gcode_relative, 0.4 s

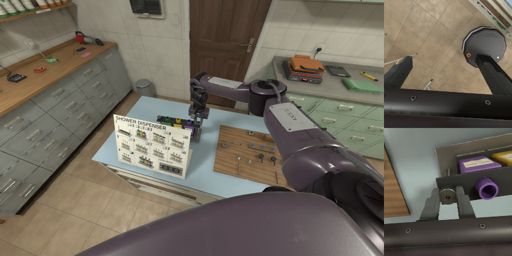R 606 -214 141, 0 -1 -100, 55 83 -1, 24. L 326 485 457, 0 0 -100, 0 -100 0, 110. Base. Head -17 52. Camera 128 -21 749, 59 -19 -79, -30 -95 0

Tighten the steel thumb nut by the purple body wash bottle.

T1 G91 G1 X-0.2 Y-0.4 Z-0.1 A0.3 B-0.2 C-47.9 S0.3
T2 G91 G1 X-0.3 Y0.0 Z0.1
